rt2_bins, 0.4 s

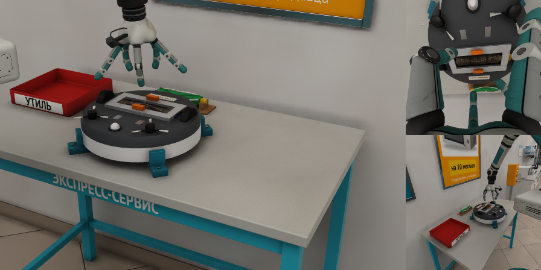R 554 -9 1052, 10 -1 -100, 66 75 6, 101, tips 0 -59 147, 111 -36 131, 34 47 147, -34 47 147, -111 -36 131. Base. Camera -336 -1115 1561, 64 63 -44, 71 -71 1

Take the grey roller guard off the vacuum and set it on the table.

0 142 131 117 132 140 33 91 128 128 128 128 128 128 128 128 128 128 128 128 128 128 128 128 128 128
